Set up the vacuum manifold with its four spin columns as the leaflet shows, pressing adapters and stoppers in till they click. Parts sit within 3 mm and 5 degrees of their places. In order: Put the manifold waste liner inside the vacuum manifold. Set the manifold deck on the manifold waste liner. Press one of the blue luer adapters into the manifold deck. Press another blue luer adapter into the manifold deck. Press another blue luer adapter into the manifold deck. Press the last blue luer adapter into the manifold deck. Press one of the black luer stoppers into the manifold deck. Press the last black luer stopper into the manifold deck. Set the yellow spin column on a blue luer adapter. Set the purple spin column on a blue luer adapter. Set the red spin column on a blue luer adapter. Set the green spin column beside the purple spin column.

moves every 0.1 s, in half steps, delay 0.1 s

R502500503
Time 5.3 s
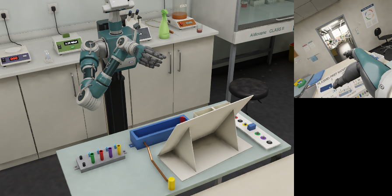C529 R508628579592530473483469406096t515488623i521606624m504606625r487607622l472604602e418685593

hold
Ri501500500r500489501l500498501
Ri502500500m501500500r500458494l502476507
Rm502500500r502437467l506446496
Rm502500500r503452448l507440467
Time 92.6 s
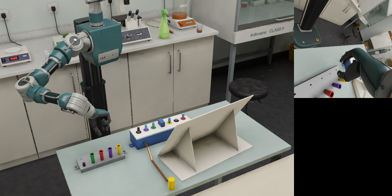C529 R435708554524596487543502590030t515524624i524569626m507569626r490541566l479539559e352664584

R428526429
R438530425500498500500
R447534422499498498500
R463536424
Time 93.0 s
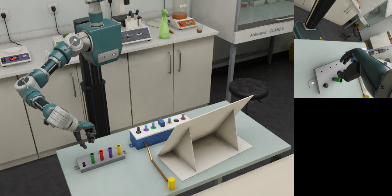C529 R421714538526596488542500591030t515524624i524569626m507569626r490540566l479539560e351664584

R478534431
R496528449
R504520467
R505510485
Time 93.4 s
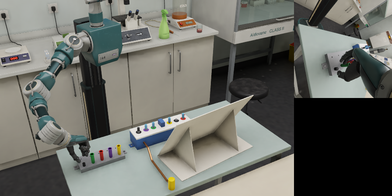C529 R417721525526596488542500591030t515524624i524569626m507569626r490540566l479539560e362667580

hold
hold
hold
hold
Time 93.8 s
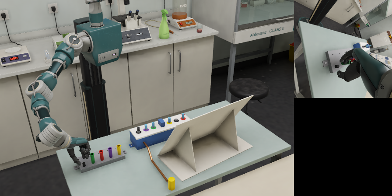C529 R417722523526596488542501591030t515524624i524569626m507569626r490540566l479539560e365667579

R503512505500502500500t500503500i500496500m500496500
R504524507501502502500t500505500i500494500m500494500e509504499
R501528506i500494500m500494500
R502520503t500504500i499494500m500494500
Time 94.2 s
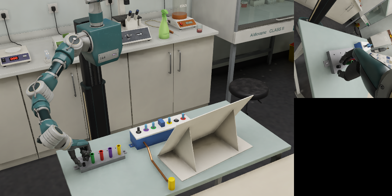C529 R418726523525596488543500590020t515528624i524564626m507564626r490540566l479539560e366668579

R500512504t500504500i500494500m500494500
Rt500504500i500494499m500494499
Rt500504500i500494499m500494499
Rt500504500i499500500m500494500
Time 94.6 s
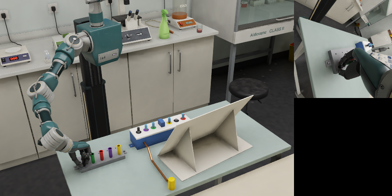C529 R418728524525596488543500590010t515532624i524557625m507557625r490540566l479539560e367668579

Rt500502500i500501500m499500500
Rt500504499i500498500m499499499
Rt500508497i499496498m499496497r500500497l500501498
Ri499496499l501500497
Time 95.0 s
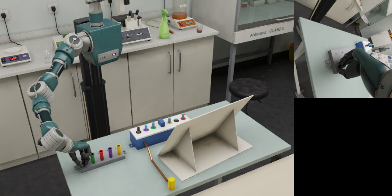C529 R418728524525596488543500590007t515534624i524557626m506556625r490540566l479539560e367668579

R502496503t500507498i499495499m500495498r500500497l501501497
R500484504r500500497l501501498
R502470511l501500498
R505462532r500500497l500500498
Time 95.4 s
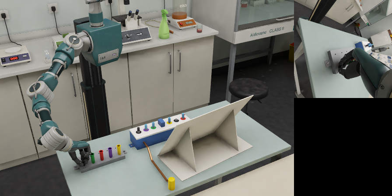C529 R418725524525596488543501590005t515535624i524555626m506555625r490541561l479540556e365668579

R513462557
R532462579498500501500t500508498r500501497l500500498
R555464586t501509497i499496498l500501498
R572468583501500502500t501510497i499495498m500495498r500501498l500501498e483494507
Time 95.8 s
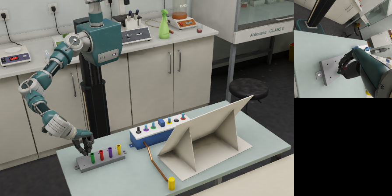C529 R424718538524596486543502590005t515535624i524555625m506555625r490541558l479540553e354666583

R578472577t501511497r500501498e502500499
R583476574501500502500l500501499e513506495
R586478572t500508498r500501499l500501499
R589478569
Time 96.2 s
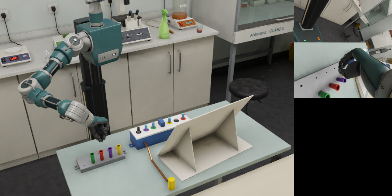C529 R438713552523597487543502590005t515535624i524555625m507555625r490542556l478542551e355666583

R589480566500500500500
R589482566501500502500
R593482564
R594484561
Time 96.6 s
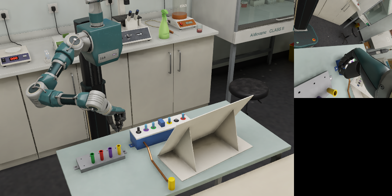C529 R457709565522597487543502590005t515535624i524555625m507555625r490542556l478542551e364670580

R595486560500500500500e573512485
R596486557
R597488555498500501500t501509497
R599490554
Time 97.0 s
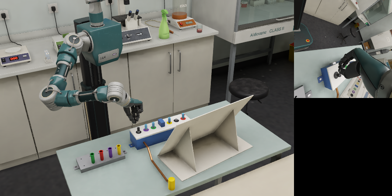C529 R477706577521597487543502590005t515535624i524555625m507555625r490542556l478542551e380673577

R600490553501500502500
R601492550t501510497
R602496544
R604498539i499494498
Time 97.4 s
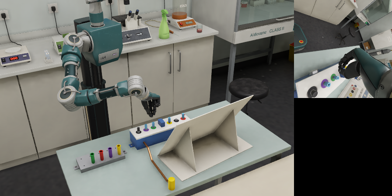C529 R501705589519597488543503590005t515535624i524555625m507555625r490542556l478542551e405675578

R603502533498500501500
R595508521
R585514506
R560518492
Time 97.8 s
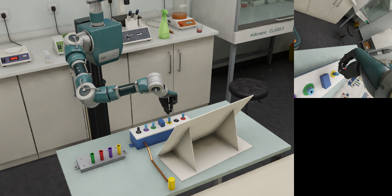C529 R521707593518598488543503590005t515535624i524555625m507555625r490542556l478542551e425673583

R538516485
R515510489t501508498i498496498
Rt500507498m499496498
hold
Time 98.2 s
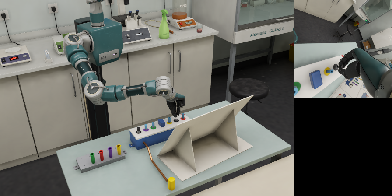C529 R526709591519597488543503590005t515535624i523555625m506554625r490542556l478542551e430673585

R499500503
Rt501507498
hold
hold
R499504503
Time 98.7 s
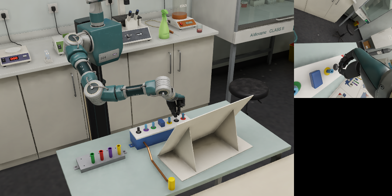C529 R525709591519597487543503590005t515535624i523555625m506554625r490542556l478542551e430673585

R500510504
R502512503
R502512503
R500512504498500501500
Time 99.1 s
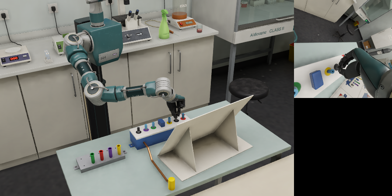C529 R526711591519597488543503590005t515535624i523555625m506554625r490542556l478542551e430673586

R500512504494500501500e502496499
R500506504490500503500
R500500504490502503500
hold
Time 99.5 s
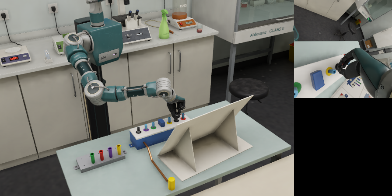C529 R526713591517597483543508590005t515535624i523555625m506554625r490542556l478542551e430673586

R499500503498500501500
hold
hold
R501502502t499507498
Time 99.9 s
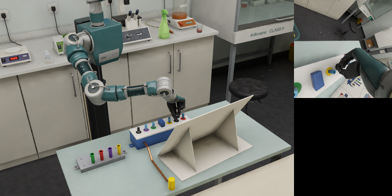C529 R526713591517597482543509590005t515535624i523555625m506554625r490542556l478542551e430673586

R501504502
R499508503
R499510503
R500512500t501509497
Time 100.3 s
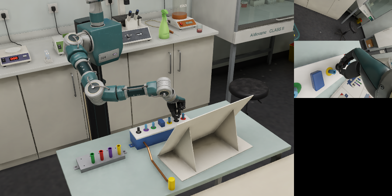C529 R526713591517597482543509590005t514535624i523555625m506554625r490542556l478542551e430673586

R500512500t501510497i499495498m500496498
R500512500m500495498
Rt501510497
R498506501
R499502503m500496498
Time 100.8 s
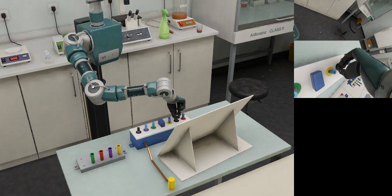C529 R526714591517597482543509590004t514535624i523555625m506554624r490542556l478542551e430673586

R499502503
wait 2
R499500503t500505498i500497499m500498499
Rt500499500i500499500m500499500
R499498503i500501500m500501500
R498492501t500499500i499502500m500502500
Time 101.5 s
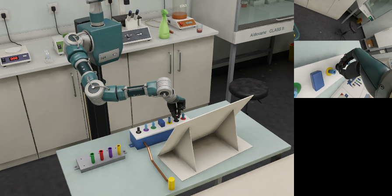C529 R526713591517597482543509590007t515533624i524555625m506555625r490542556l478542551e430673586

R495474499t500498500i500503500m500503500
R486456496498504497500t500497500i500502500m500502500
R458454480492518491500t500492500i500510500m500511499r500500503l501498502
R426464465484532484500t500490500i500513500m500514500r500499504l500499502
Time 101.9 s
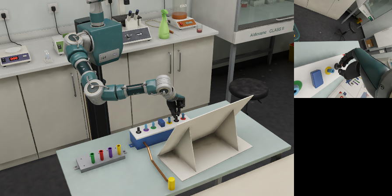C529 R525709590517597481544509589012t514531624i523558625m506558625r490542556l478542551e429671584

R405478452482538481500t501493500r500497504l500498505
R398488448482538481500r500499505l500500504
R400498447484536481500r500499504l501500502
R402504448484534481500r500501503l501500502e367504499
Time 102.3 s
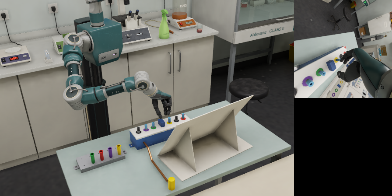C529 R504703578523590463569512572034t515523624i523571625m506571625r490540562l478540556e396675577

R404508447483534482500r500500502l500500502
R403510445483534482500r500500502
R403514445483532482500l500500501
R404518443484532484500
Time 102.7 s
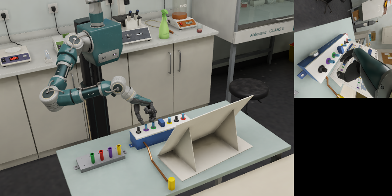C529 R487704567524583449584509554034t515522624i523571625m506572625r490540565l478540558e376675579

R407522443484532484500
R409526444486530485500l500499501
R419532448488522488500
R431536453490516492500
